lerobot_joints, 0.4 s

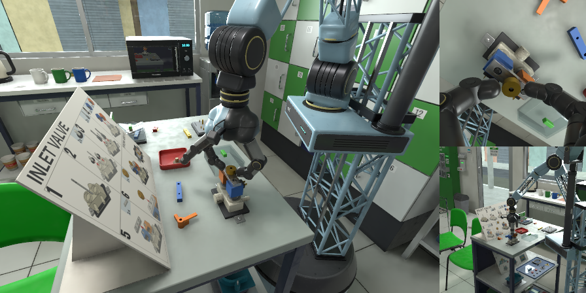R joints -47 20 0 120 0 40 75, 428 395 102, 0 -1 -100, 88 -47 0, 30, tips 0 -28 158, 30 119 162, 0 25 160, -30 119 162. Torso joints 492. Camera 446 834 427, 2 -86 -50, -100 -4 2
{"j1.pos": -47.1, "j2.pos": 20.2, "j3.pos": 0.1, "j4.pos": 120.0, "j5.pos": -0.4, "j6.pos": 40.2, "j7.pos": 75.3, "grip.pos": 20, "thumb_x.pos": 0.0, "thumb_y.pos": -28.3, "thumb_z.pos": 157.6, "index_x.pos": 30.3, "index_y.pos": 119.3, "index_z.pos": 161.5, "middle_x.pos": 0.0, "middle_y.pos": 25.4, "middle_z.pos": 160.1, "ring_x.pos": -30.3, "ring_y.pos": 118.8, "ring_z.pos": 161.7, "t1.pos": 491.7}

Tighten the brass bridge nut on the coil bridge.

{"j1.pos": -39.3, "j2.pos": 20.6, "j3.pos": 9.4, "j4.pos": 119.8, "j5.pos": -5.5, "j6.pos": 40.4, "j7.pos": 38.3, "grip.pos": 20, "thumb_x.pos": 0.0, "thumb_y.pos": -28.0, "thumb_z.pos": 157.6, "index_x.pos": 30.3, "index_y.pos": 124.3, "index_z.pos": 157.5, "middle_x.pos": 0.0, "middle_y.pos": 25.2, "middle_z.pos": 160.2, "ring_x.pos": -30.3, "ring_y.pos": 124.4, "ring_z.pos": 157.2, "t1.pos": 491.7}
